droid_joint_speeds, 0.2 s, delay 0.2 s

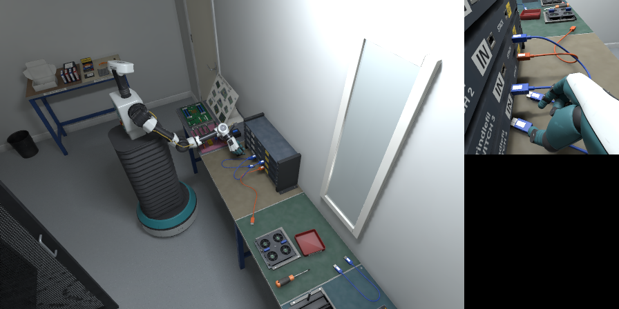R joints 31 16 65 -35 -79 128, 561 -517 82, 57 -30 -77, -48 -88 -1, 19, tips 15 23 124, 15 70 125, 6 43 74, -10 40 66, -22 39 59. Torso joints 403. Base. Camera -247 -1814 1564, 34 62 -70, 84 -53 -6

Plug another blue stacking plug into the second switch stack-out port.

[0.00, 0.00, -0.03, -0.01, 0.02, 0.02, 0.79, 0.000, 0.000, 0.000, 0.000, 0.000, 0.000, 0.000, 0.000, 0.000, 0.000, 0.000, 0.000, 0.000, 0.000, 0.000, 0.000, 0.000, 0.000, 0.00]
